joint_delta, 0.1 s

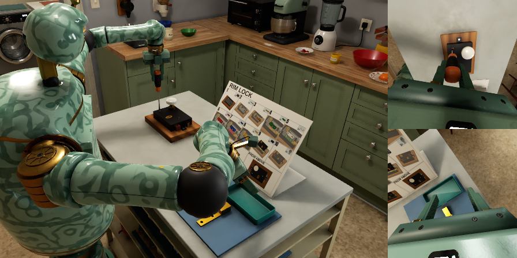R joints 105 36 -109 112 -147 81 -116, 541 -142 173, 58 1 -81, 0 -100 -1, 70. L joints -27 100 36 88 136 -114 133, 397 554 237, 0 0 -100, 100 3 0, 28. Torso joints 387. Base. Camera 188 -811 797, 23 82 -52, 96 -27 0

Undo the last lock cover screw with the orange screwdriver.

R500501500501500500500500 L505499503501506488452472 B500500500
